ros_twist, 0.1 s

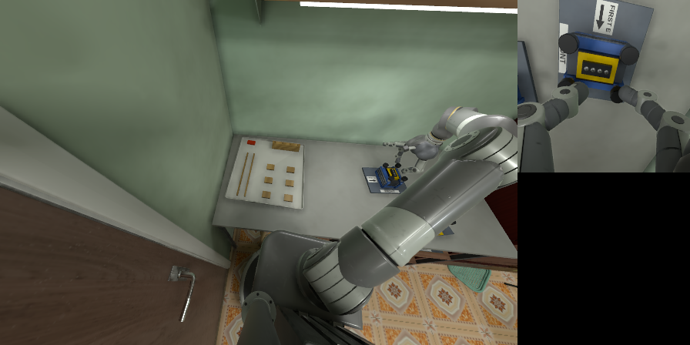R 642 -399 136, -1 0 -100, 94 34 -1, 37, tips 0 -31 176, 30 126 155, 0 29 178, -30 126 155. Base. Camera 7 173 835, 52 13 -85, 24 -97 0

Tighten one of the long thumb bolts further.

twist: {linear: {x: 0.030, y: -0.017, z: 0.003}, angular: {x: 0.00, y: 0.00, z: 1.85}}
gripper: {position: 0.036}
thumb: {thumb_x: 0.000, thumb_y: 0.000, thumb_z: 0.000}
index: {index_x: 0.000, index_y: 0.000, index_z: 0.000}
middle: {middle_x: 0.000, middle_y: 0.000, middle_z: 0.000}
ring: {ring_x: 0.000, ring_y: 0.000, ring_z: 0.000}
cmd_vel: {linear: {x: 0.000, y: 0.000}, angular: {z: 0.00}}
